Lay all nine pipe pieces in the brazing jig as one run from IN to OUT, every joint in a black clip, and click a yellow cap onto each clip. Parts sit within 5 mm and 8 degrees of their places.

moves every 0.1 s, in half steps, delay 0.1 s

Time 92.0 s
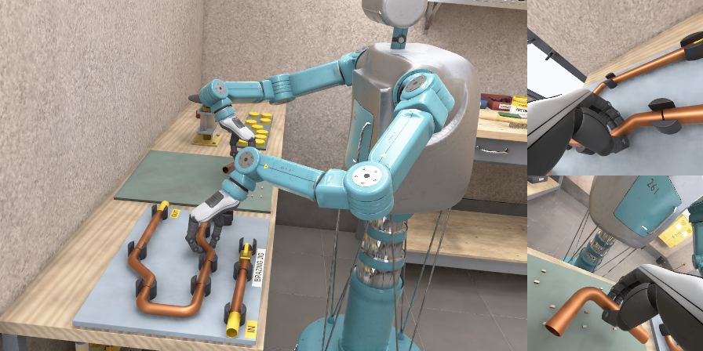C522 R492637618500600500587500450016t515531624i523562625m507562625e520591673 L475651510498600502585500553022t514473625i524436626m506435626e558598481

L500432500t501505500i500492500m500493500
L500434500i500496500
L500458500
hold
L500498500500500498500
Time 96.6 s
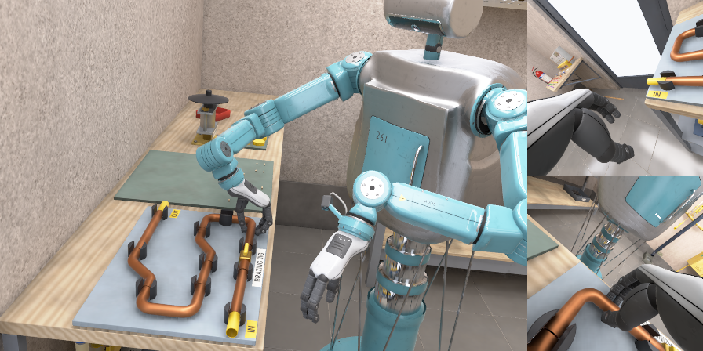C522 R502652535498600503600502493020t515528625i524563626m506563625e506597595 L533637445498600501562500579059t515490625i524416626m506416626e619595441

R500496500t500498500i500503500m500503500 L480500621498524499500e455518522
R500474500t500492500i500508500m500508500 L478500621500526500500e450516526
R500448500t500498500i500501500m500501500 L479500620500526500500e446518533
R499424502500508500500t500495500i500505500m500505500 L479500620501524498500e445518539
R496416507500522500500t500492500i500509500m500509500 L479500620501524498500e440518544
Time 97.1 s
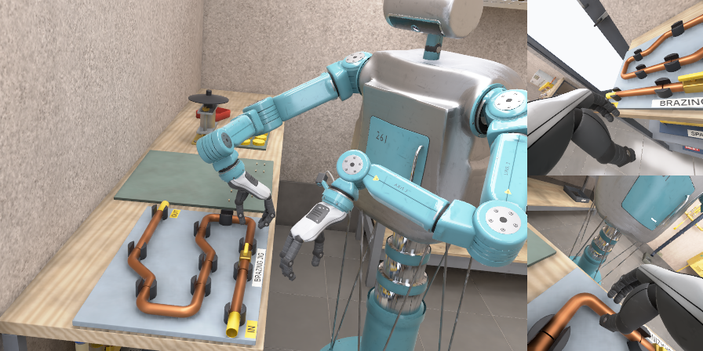C522 R502642535498600503600502491030t515524625i524569626m506569625e504593596 L527637476499600500578500563061t515491625i524415626m506415626e605600448

R493440517497552501500t500486500i500515500m500515500 L478500621500524500500e438516550
R488472525497582501500t500487500i500513500m500513500 L479500622500526500500e440514555
R485494530497602501500 L479498620500524500500e441510558
R485504533497610501500 L480500613500524500500e444508560
R485510533497614501500 L484502590500518500500e456506551
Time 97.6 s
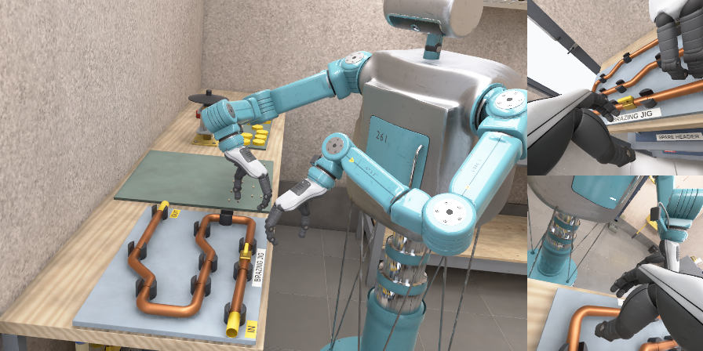C522 R499635541498600503568503427061t515509625i524585626m506585625e504594621 L521637508500600500590500544061t515491625i524415626m506415626e589604463

R484508532496614500500 L489500563500514500500
R485508530496614500500 L495500532
R487508530496610500500
R490506524497590498500 L500500500
R493504517498564499500
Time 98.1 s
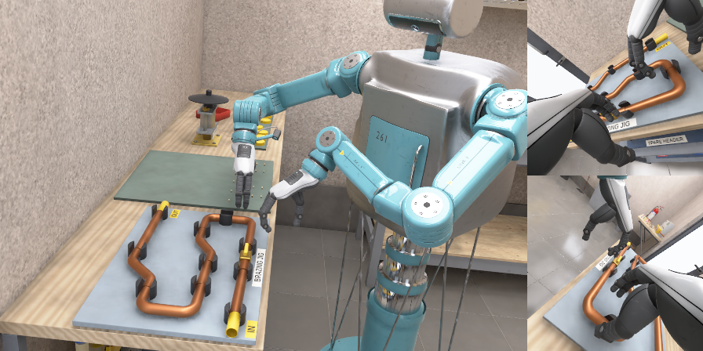C522 R495637549500600500479500402061t515508625i524585626m506585625e512594643 L519637516500600500592500539061t515491625i524415626m506415626e585604468

R493502508500536500500 L500500500
hold
hold
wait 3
R502502501
L499502502
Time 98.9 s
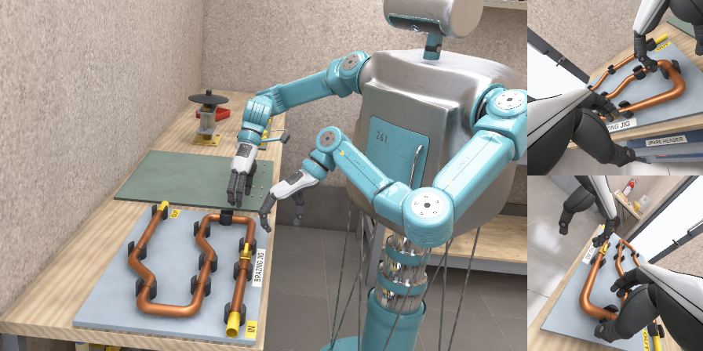C522 R495637550500600500464500407061t515508625i524585626m506585625e513595644 L519637516500600500592500539061t515491625i524415626m506415626e585604468

R500502500
hold
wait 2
B500498498
B499492492
B498485485
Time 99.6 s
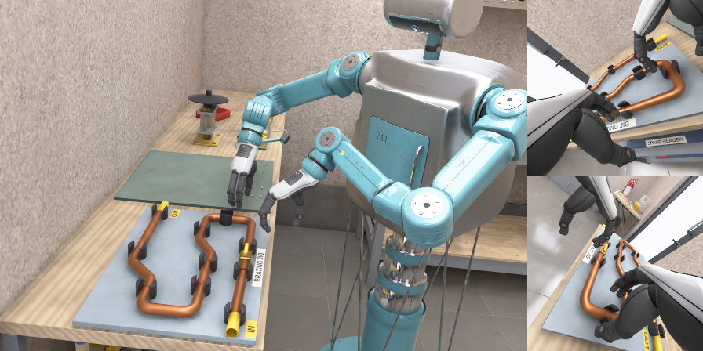C522 R494637551500600501463501407061t515508625i524585626m506585625e514595646 L519637517500600500592500538061t515491625i524415626m506415626e584604469

B498477477
B497469469
B496462461
B495455455
L501498503 B494450449
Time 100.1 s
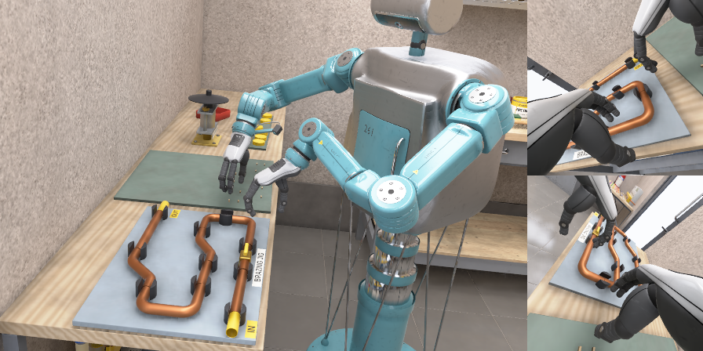C522 R487637580500600501453501412061t515508625i524585626m506585625e517595675 L507637543500600500596500527061t515491625i524415626m506415626e564604491

B492445444
B491440439
B491437435
B491434432
B490432431
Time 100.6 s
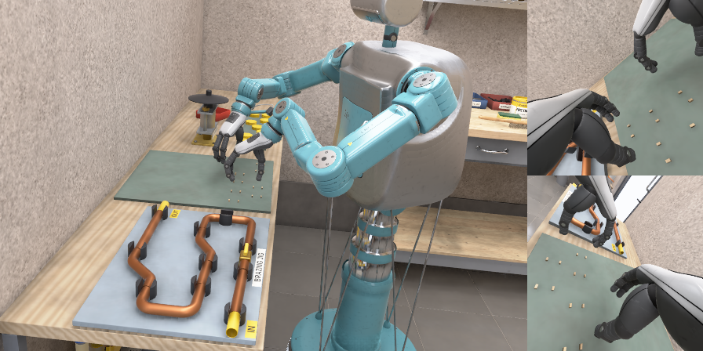C522 R482637640500600500434500425061t515508625i524585626m506585625e535595727 L494637600500600500600500505061t515491625i524415626m506415626e536604537

R502500500 B490431430
B490432429
B490433430
B490434432
B491436435
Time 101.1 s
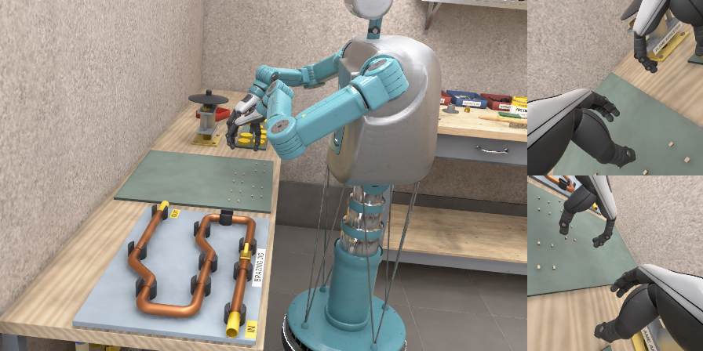C522 R494637709500600500416500445061t515508625i524585626m506585625e569595779 L495637667500600500598500478061t515491625i524415626m506415626e519604595

B492440439
B493444443
B494450448
B494456454
B495462461
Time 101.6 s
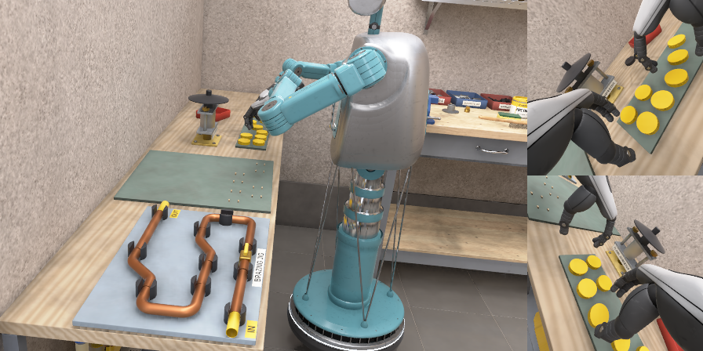C522 R516637758500600500407500464061t515508625i524585626m506585625e598595808 L508637717500600500591500458061t515491625i524415626m506415626e517604636

B497468468
B498476475
B499484483
B499491492
hold
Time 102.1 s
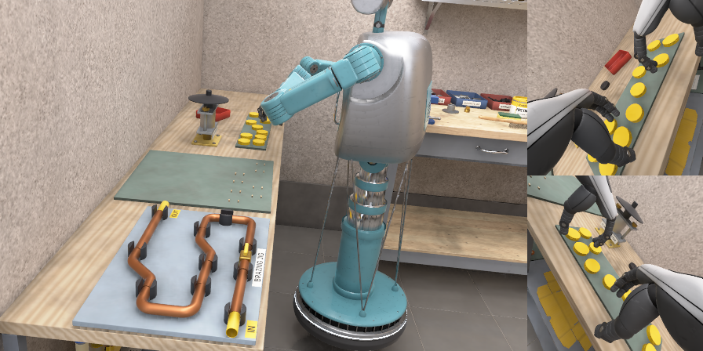C522 R533637784500600500403500475061t515508625i524585626m506585625e620595823 L520637744500600500585500448061t515491625i524415626m506415626e519604662

hold
hold
hold
hold
R489500516500510500500 L482500523500498500500
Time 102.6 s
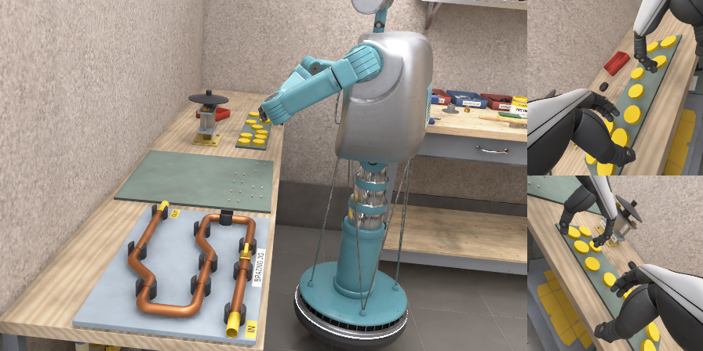C522 R533637783500600500403500475061t515508625i524585626m506585625e620595823 L520637744500600500585500448061t515491625i524415626m506415626e519604662

R475500533500522500500 L462500547500496500500
R460500557500536500500 L455498561500496500500
R447500573500546500500 L460498557500496500500
R442498582501554502500 L473498534
R440500583501556502500 L488500512
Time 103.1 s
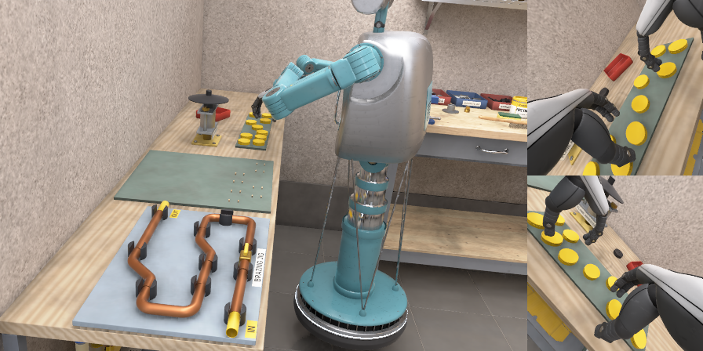C522 R523637796501600500400501503061t515508625i524585626m506585625e614597822 L511637756500600500587500451061t515491625i524415626m506415626e520601672

R439500584501556502500
R437498585500554500500
R439498586502554499500
R443500580503552501500
R454500564503542501500
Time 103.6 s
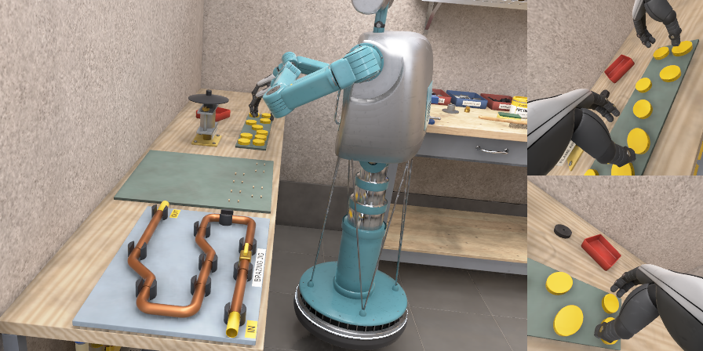C522 R507637818501600499414501551061t515508625i524585626m506585625e599599816 L510637756500600500587500451061t515491625i524415626m506415626e520601672

R467500545503530501500
R483500525501516502500
hold
hold
hold
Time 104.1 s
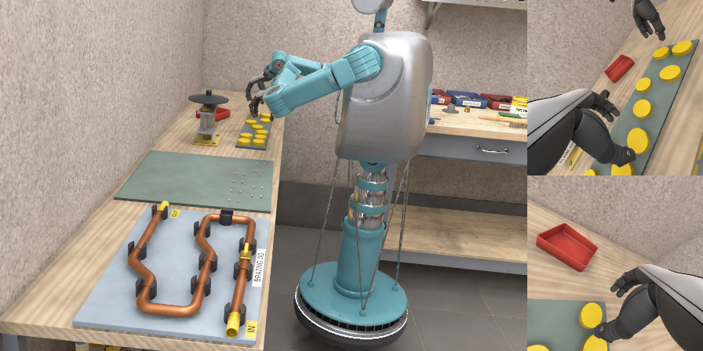C522 R501637826500600499425500566062t515508625i524585626m506585625e593598813 L510637756500600500587500451061t515491625i524415626m506415626e520601672

hold
hold
hold
R497498499 L499500498
hold
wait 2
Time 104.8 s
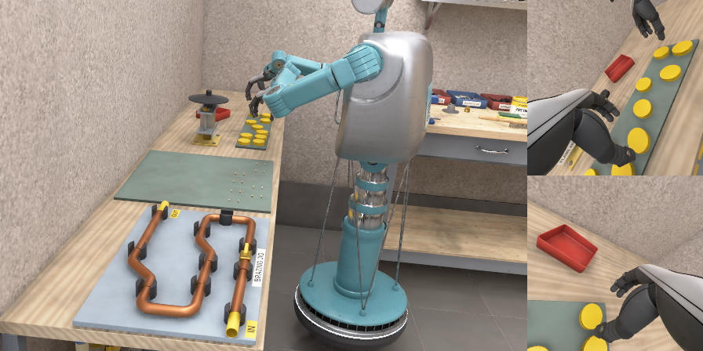C522 R501637826500600500425500566062t515508625i524585626m506585625e593598813 L510637756500600500587500451061t515491625i524415626m506415626e520601672

R501522497 L500522500
R501544497502500499500 L500544500
R501560497 L500558500e508518494
R500560500t500501500i500499500m500497500e502514490 L501560502t500498500i500502500m500503500e508516494
R502552499t500504500i500497500m500495500 L500554500t500496500i500505500m500505500
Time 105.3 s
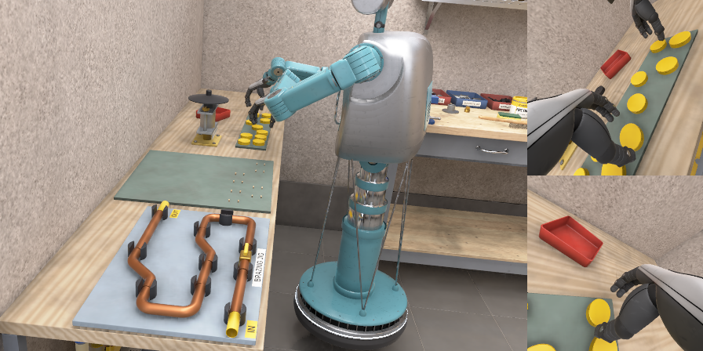C522 R501648826500600500425500566061t515508625i524585626m506584625e593602811 L510648756500600500587500451061t515491625i524415626m506415626e522604671

R502538499m500495500 L500538500m500505500
R500522500i500496500m500495500 L500520500t500496500i500505500m500505500
R500508500t500503500i500496500m500495500 Lt500496500i500505500m500505500
Rt500503500i500495500m500495500 Li500505500m500505500
R500500500t500503500i500494500m500495500 Lt500496500i500505500m500505500
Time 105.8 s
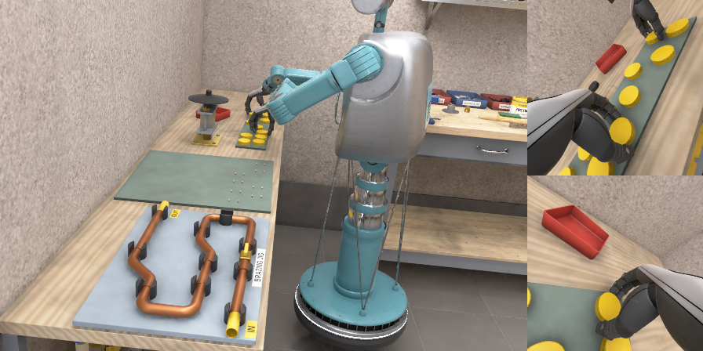C522 R501653826500600500424500566049t515513625i524579626m506576625e594603810 L510653756500600500587500451047t515485625i524423626m506423626e524606670

Rt500504500i500494500m500495500 Lt500496500i500505500m500506500
Rt500504500i500493500m500495500 L500500500t500500499i500502500m500501500
Rt500500499i500493500m500499500 Lt501490498i499504499m500504498
Rt501510499i499495499m500496499 Lt501480496i499508498m500508497
Rt502521496i499492497m500492497 Lt502472494i499512497m500512496
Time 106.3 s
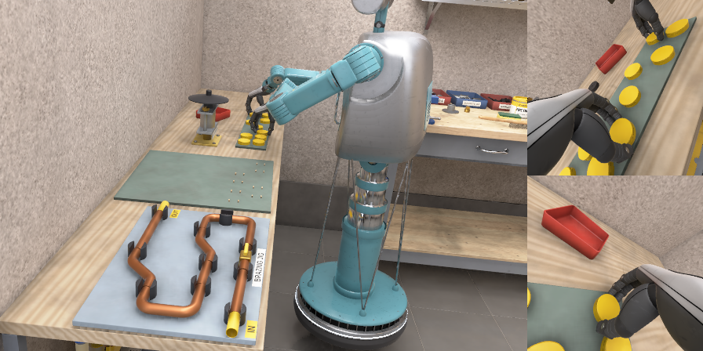C522 R501653826500600500424500566044t515513624i524572626m506572626e593603810 L510653756500600500587500451043t515484624i524426625m506426625e524606670

R500486500t503530494i498488497m499488496 L500486500t502474494i499513497
R500462500t502527494i499487497 L500462500t502473494i498514497m500513496
R501436497t502528494i498485497m500487496 L498434496500502500500
R500418491 L500416489
R506420469500498500500 L497422464499506498500
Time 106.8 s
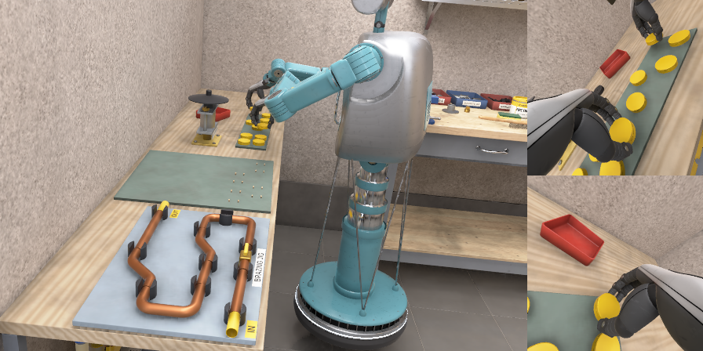C522 R501641825500600501425500566041t515516624i524573626m507572625e593600812 L510641755500600501587500450041t515483624i524426625m506427625e521602670

R511442432499492498500 L493450429499510498500e466484432
R518472396499488498500 L489480396500514500500e467494394
R520492377500488500500 L486500375500516500500e476500366
R523502370500488500500e495522483 L481510368497520499500e487496351
R523504368499486498500 L474512367497522499500e500482345
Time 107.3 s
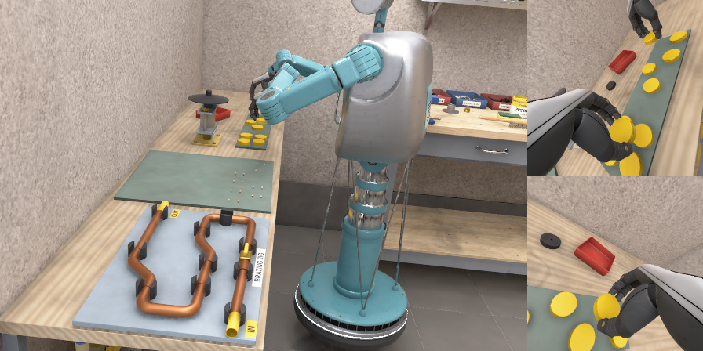C522 R506634799500600501419499558041t515516625i524573626m507571625e593602811 L507635729500600500579500439041t515483624i524426625m506427625e514600642

R523504368499486498500 L459510372499522498500e510468345
R523504368499486498500 L441506382499522498500e516452358
R523506370499486498500 L423500394499524498500
R523506370497486499500 L408496405500526500500
R519504385498486501500 L412494423500522500500
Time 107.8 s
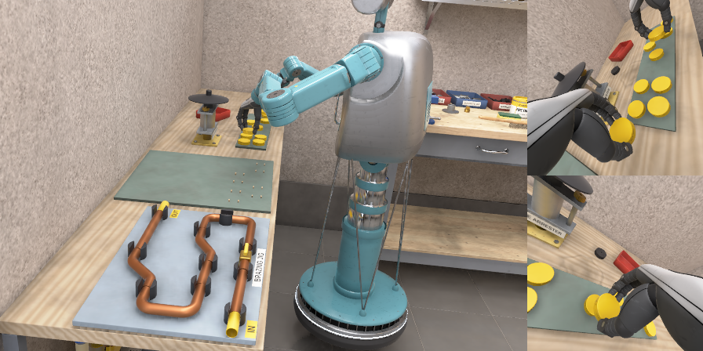C522 R512635768500600501413500549041t515516625i524573626m507571625e588607803 L494636701501600500566499425041t515483624i524426625m506427625e518591612

R515502410500490500500 L427494443500518500500
R510502448500494500500 L454496466500512500500
R506502478 L478498485
hold
R500500500499500498500
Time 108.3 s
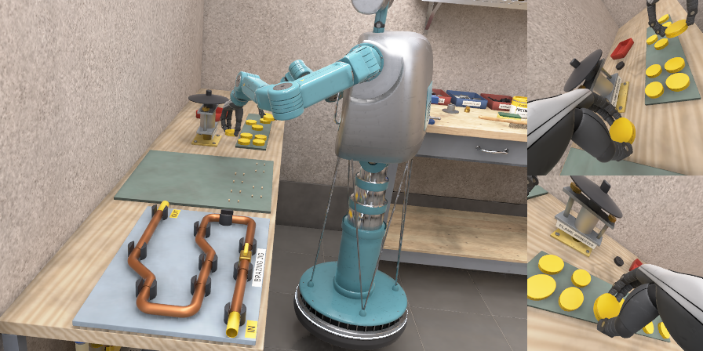C522 R516635751500600500410500543041t515516625i524573626m507571625e583612793 L480635690500600500557500418041t515483624i524426625m506427625e521584602

L503500501
hold
B500501500
B500504503
B500511507
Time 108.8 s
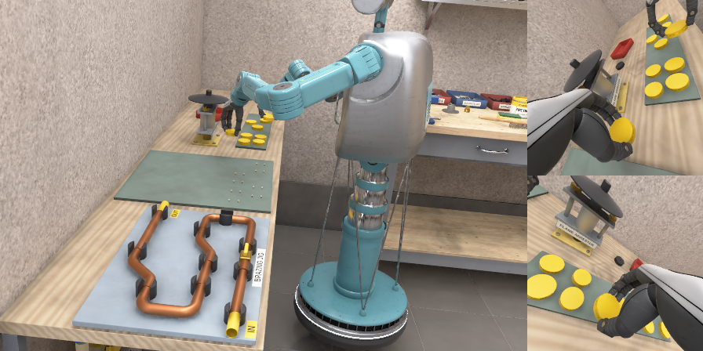C522 R515635751501600500410500543041t515516625i524573626m507571625e582611792 L481635689500600500557500418041t515483624i524426625m506427625e521584602

B500519512
B500526516
B499533521
B499540525
B499546529
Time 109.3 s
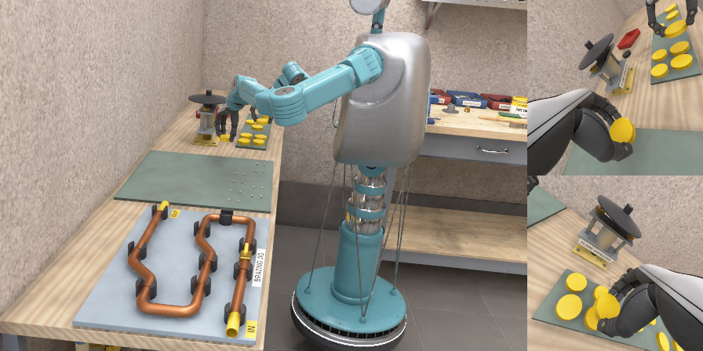C522 R506635729501600500407500536041t515516625i524573626m507571625e570611775 L476635666500600500563500422041t515483624i524426625m506427625e522584581

B499552533
B499557536
B498561538
B498564540
B498567542
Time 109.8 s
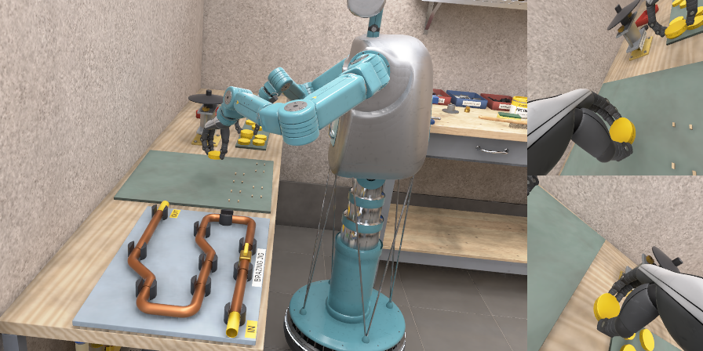C522 R492635683501600500403501523041t515516625i524573626m507571625e549611738 L471635616500600500573500432041t515483624i524426625m506427625e528584538

B497569544
B497570545
B497570544
B498569543
B498567543
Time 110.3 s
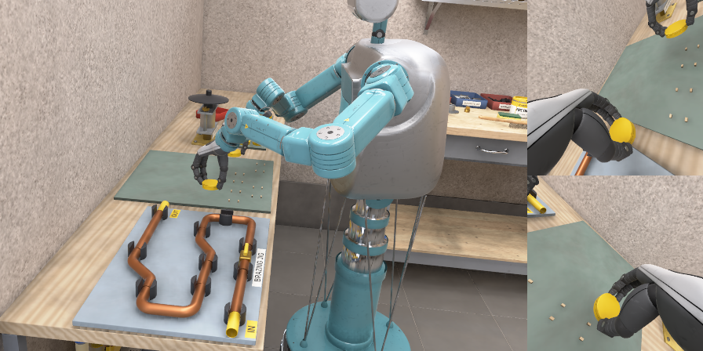C522 R483635625501600500400501506041t515516625i524573626m507571625e531611689 L474635555500600500584500445041t515483624i524426625m506427625e544584489

B498565542
B498562540
B498558537
B498554534
B499549530
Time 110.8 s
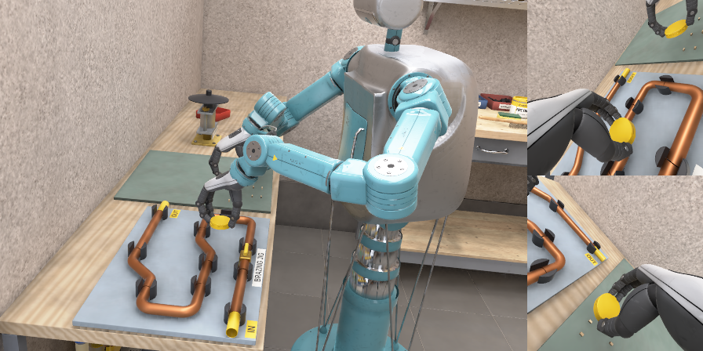C522 R484635574500600501400501491041t515516625i524573626m507571625e521611644 L486635504500600500591500458041t515483624i524426625m506427625e564584448

B499542527
B499536523
B500529518
B500522513
B500514509
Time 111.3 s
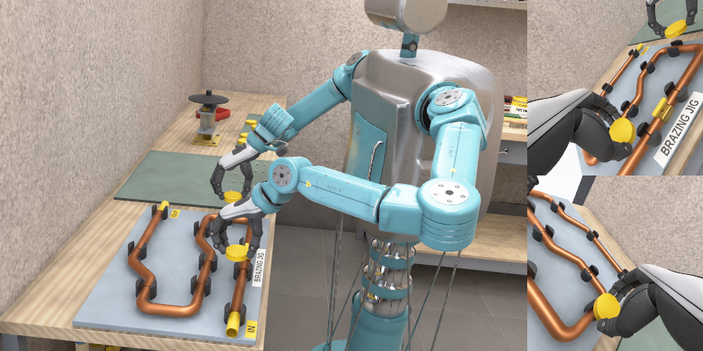C522 R488635546500600501401500483041t515516625i524573626m507571625e519611619 L495635476500600500594500466041t515483624i524426625m506427625e578584428

B500507505
hold
hold
hold
hold
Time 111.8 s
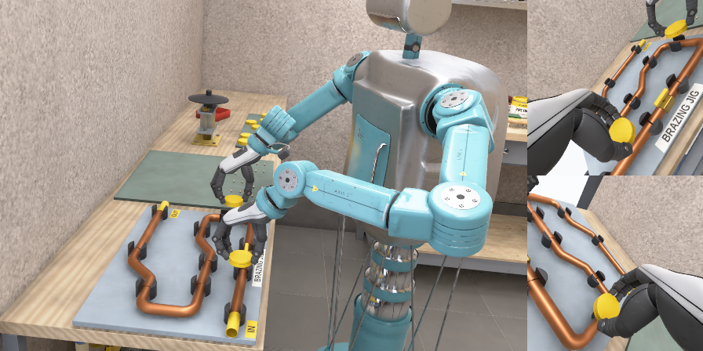C522 R489635544500600500402500482041t515516625i524573626m507571625e519611617 L496635474500600500594500467041t515483624i524426625m506427625e580584426

R483502484501500506500 L481502494501500506500
R462504466501500513500 L457504489503500513500
R442506447503498517500 L436508482504500521500
R433506441502498521500 L427510477503498525500
R443514451502500519500 L441518481504498521500
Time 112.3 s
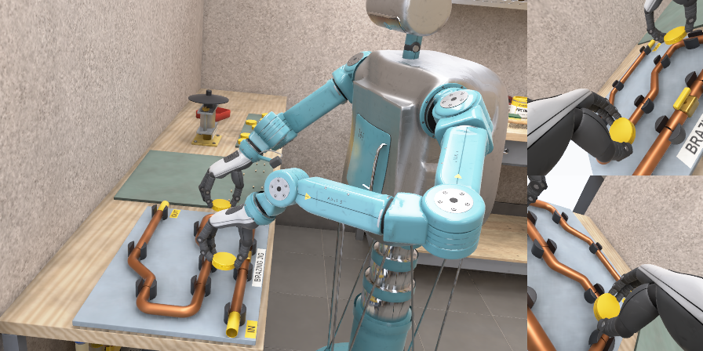C522 R478636534489599502402490482041t515516625i524573626m507571625e517609608 L484636470487599502594513467041t515483624i524426625m506427625e577587428

R462524467501500513500 L461528490503500513500
R481540484 L482540496501500506500
R493546494499498504500e508510502 L494544499
R492532500 L494532501
R487512503498500498500 L485512501498500498500
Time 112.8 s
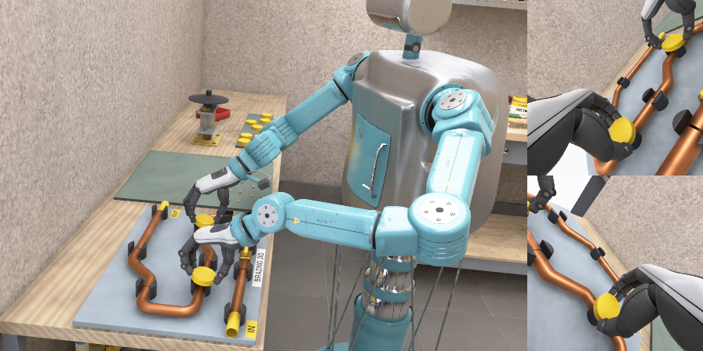C522 R472645530483599503403484481041t515516625i524573626m507571625e518610605 L478645469481598503593519467041t515483624i524426625m506427625e575592431

R485504503498502479500 L484504501498500481500
R487504501497500465500 L488504499497500467500
R492506500498500473500 L494506501498500473500
R500506500498500489500 L500506500
R502506498 L502506498
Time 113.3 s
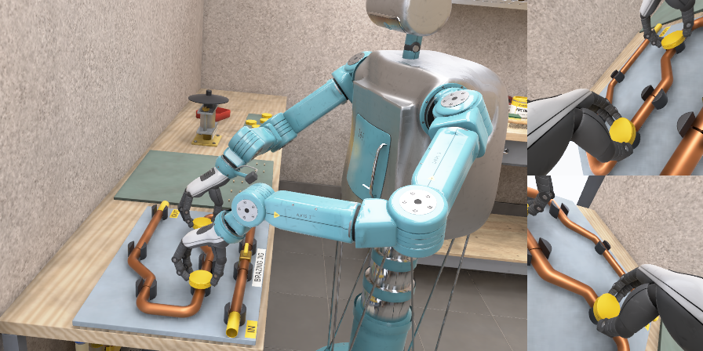C522 R470646530501600501402501481041t515516625i524572626m507571625e517608603 L477646469498600502594502467041t515483624i524427625m506427625e567590434

R502506498
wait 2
R502502500t501515498i500493499m499494499 L502502498500500498500t500486498i500507499m500506499
R502498500t501500500i500499500m500499500 L502498498t500501500i500501500m500501500
Rt500499500i500501500m500501500 Li500499500m500499500
Rt500499500i499502500m500501500 Lt500502500i499499500m500499500
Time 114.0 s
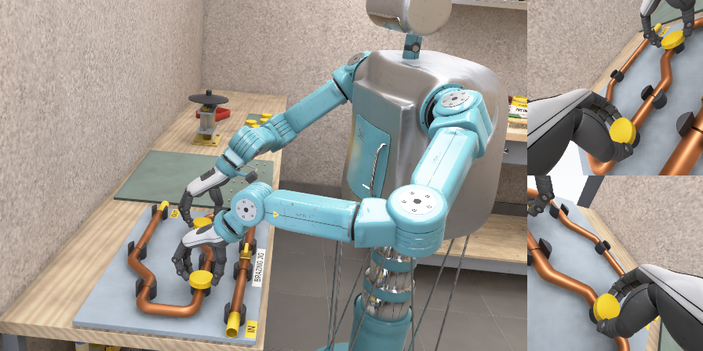C522 R471646530501600501402501481044t515514625i524573626m507572626e517608603 L477646469499600502594501467045t515485624i524425625m506426625e567590434

Rt500499500i500502500m500502500 Lt500502500i499498500m500498500
R500496498t500498500i500502500m500503500 L500496500t500503500i500498500m500498500
R498478498t500493499i500509499m500511499 L498478502t500507500i500492500m500491500
R490462498i500510499m500512499 L489462504i500490500m500490500
R462470494t500496500i500508500m500509500 L462468515498500500500t500504500i500493500m500493500
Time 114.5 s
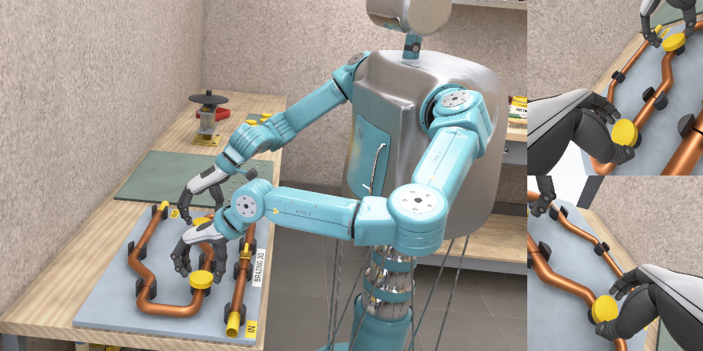C522 R470643529501600501402501482055t515510624i524580625m507580625e516608603 L477643469499600502594502467055t515489624i524419626m506419626e567589434

R439490489498500502500t500500501m500503500 L440488524496500497500i500498500
R449514491t500501500 L449514520
R478530495e499498496 L478532510e479506520
R498536500 L498536500
R500532500 L500532498
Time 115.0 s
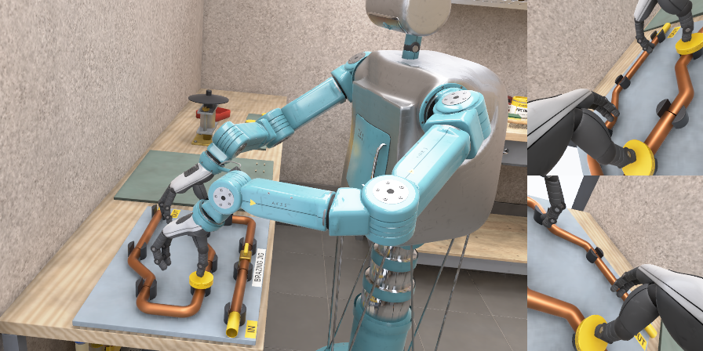C522 R461643527500600500402500481063t514508624i524586626m507585625e514604599 L467644473500600500595500467063t515492624i524415626m507415626e557589440

R500534502 L500532498t500499500
Rt502501501
L503532496
Lt501497501
Rt503502501 Lt501496501
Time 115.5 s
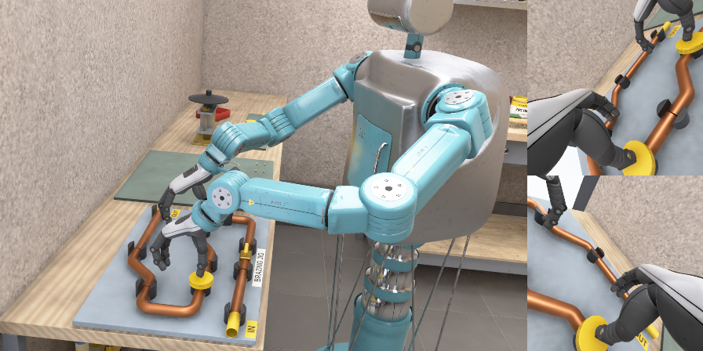C522 R461644527502600499402502481063t514507624i524585626m507585625e514603599 L467644473501600500595499467064t515494624i524415626m507415626e556589441

R502518502 L505520497
R504494503t503502501 L505498497t501495501
R512466511501498504500 L507472506501502504500
R532440525499494506500 L512440523501508506500
R558448543499490504500t499499500 L521440547501518504500t500501500
R581484560500486502500 L529470574502528502500
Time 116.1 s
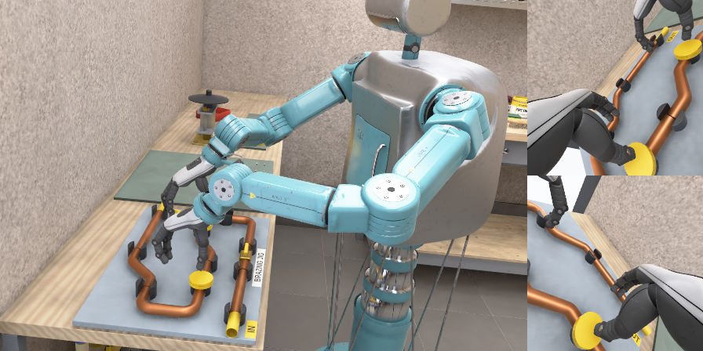C522 R465636531500600500402500478061t517509625i524585626m507585625e513604606 L469636476500600500593500463060t516489625i524415626m507415626e557586439

R583510562500486500500e522526582 L536498591500534500500t500502500
R569514551502488498500 L542508603500538500500
R546510534 L543510605500540500500
R521506515 L542512601500540498500e479508524
L536510589500534498500e479506524
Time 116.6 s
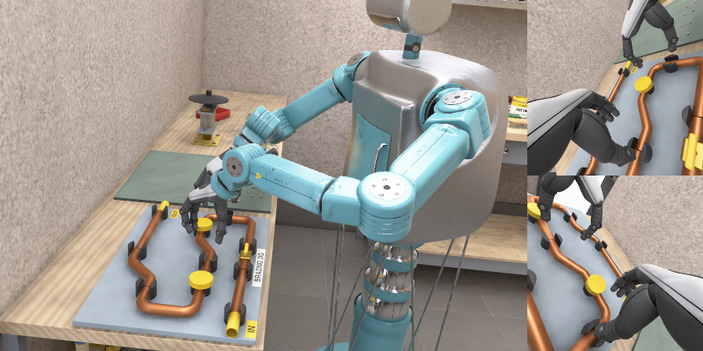C522 R482637544500600500405500469062t516508625i524585626m507585625e518609621 L478636501499600500576500436061t515491625i524415626m507415626e554589443

L527508567500524498500e483506521
L516504542502516500500
R500500500500498500500 L506502518
hold
hold
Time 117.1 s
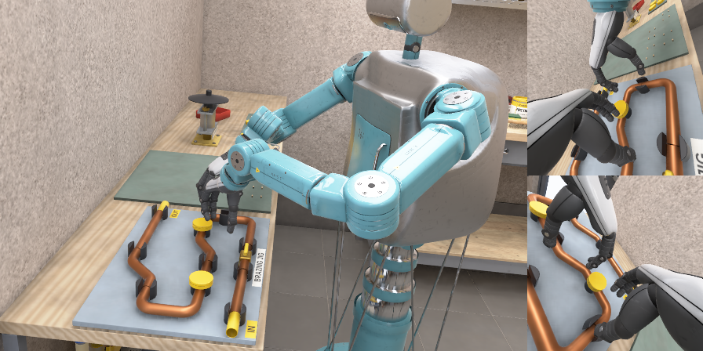C522 R482637544500600500405500469062t516508625i524585626m507585625e518609621 L483637514499600500565500424061t515491625i524415626m507415626e551590446

hold
hold
R500502500
R500502502
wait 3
B500498499
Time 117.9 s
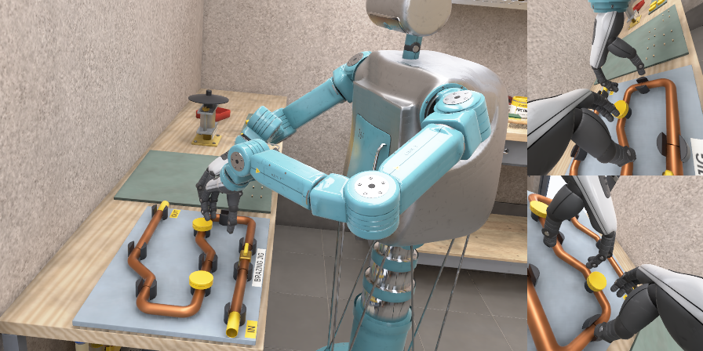C522 R482637544500600500405500469062t516508625i524585626m507585625e518609621 L483637513500600500565501424061t515491625i524415626m507415626e551590446

B499493496
B499485491
B498477486
B497470482
B496464478
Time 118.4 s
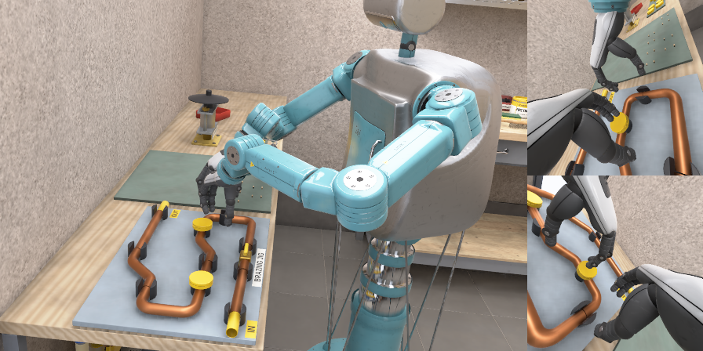C522 R480637558500600500404500473062t516508625i524585626m507585625e519609634 L480637528500600501562501421061t515491625i524415626m507415626e546590458

B496457473
B495451470
B494446467
L502500502 B494442464
B493438461
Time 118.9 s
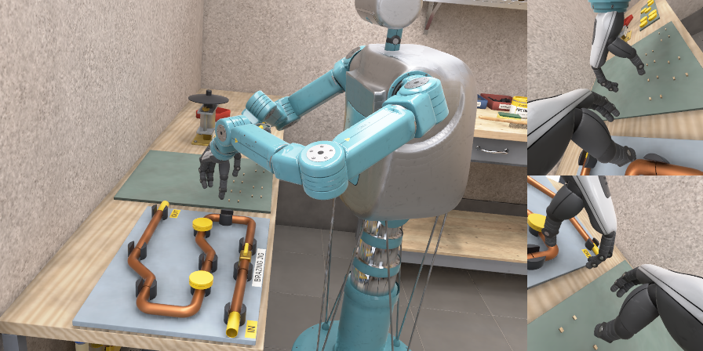C522 R479637601500600500401500484062t516508625i524585626m507585625e526609671 L475637570500600501552501415061t515491625i524415626m507415626e532590493

B493435460
B492433458
B492431457
B492430457
B492430457
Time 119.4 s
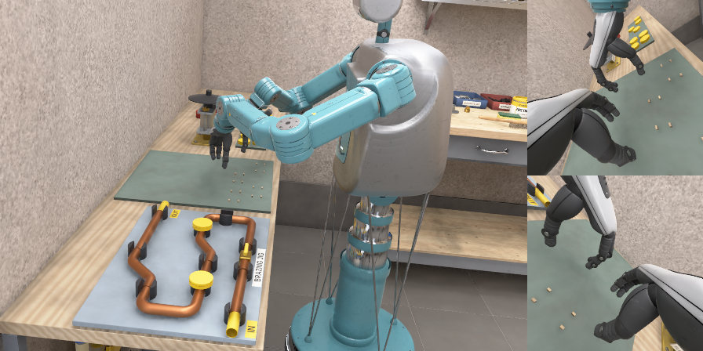C522 R485637658500600500400500500062t516508625i524585626m507585625e543609720 L477637629500600500537500407061t515491625i524415626m507415626e520590544

B492432458
B492434459
B492436461
B493439463
B494444465
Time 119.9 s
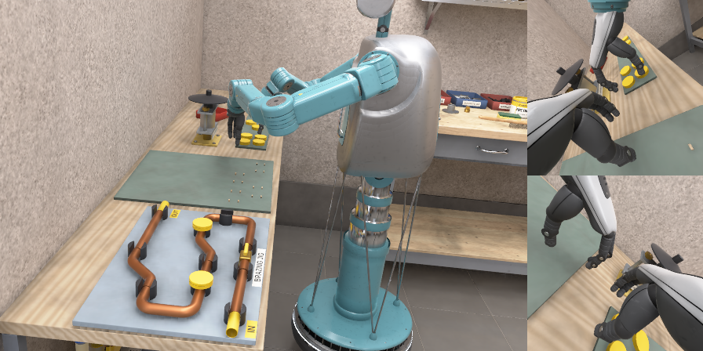C522 R500637712500600500401500516062t516508625i524585626m507585625e567609764 L487637684500600500523500403061t515491625i524415626m507415626e517590593

L499500498500500500500 B495449468
B495455472
B496461475
B497467479
B498473484
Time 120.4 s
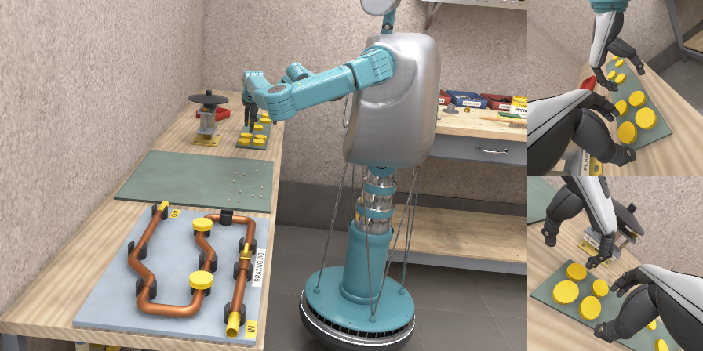C522 R514637746500600500403500526062t516508625i524585626m507585625e587609791 L499637720500600500512500401061t515491625i524415626m507415626e518590626

B498481489
B499489493
hold
hold
hold
